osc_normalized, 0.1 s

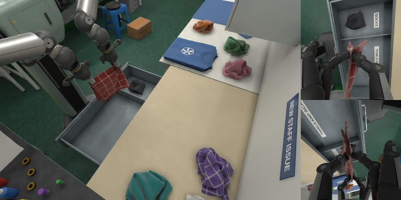R 442 -53 981, -8 31 -95, -97 18 14, 0, tips 0 -10 144, 23 84 143, 0 7 145, -23 88 141. L 477 102 976, -10 25 -96, 97 -19 -15, 0, tips 0 10 144, 23 -78 145, 0 -6 145, -23 -77 145. Base. Camera 1016 -389 1592, -32 49 -81, 87 49 -4

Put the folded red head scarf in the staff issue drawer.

[-0.021, -0.038, -0.039, 0.009, 0.016, 0.070, 1.00, 0.000, 0.013, -0.006, 0.000, 0.000, 0.000, 0.000, -0.019, -0.012, 0.000, 0.000, 0.000, -0.058, -0.030, -0.037, 0.013, 0.007, 0.067, 1.00, 0.000, 0.000, 0.000, 0.000, 0.000, 0.000, 0.000, 0.000, 0.000, 0.000, 0.000, 0.000, 0.000, 0.000, 0.000]
